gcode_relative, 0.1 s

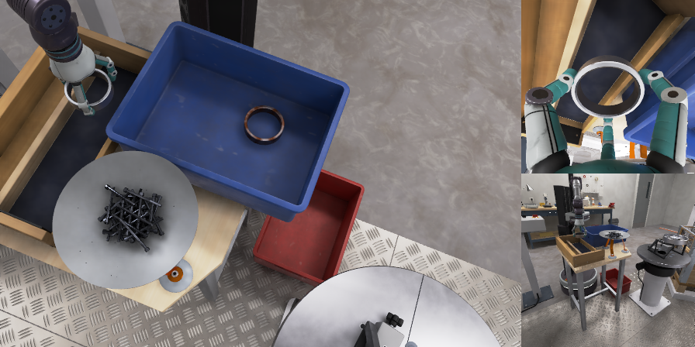R 229 -388 915, 0 1 -100, 69 72 1, 81, tips 0 -48 123, 41 24 123, -40 23 123. Camera 753 -310 1647, -30 20 -93, 40 91 7

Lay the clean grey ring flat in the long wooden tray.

G91 G1 X0.4 Y-0.1 Z-11.7 A0.1 B0.0 C-0.3 S66.0
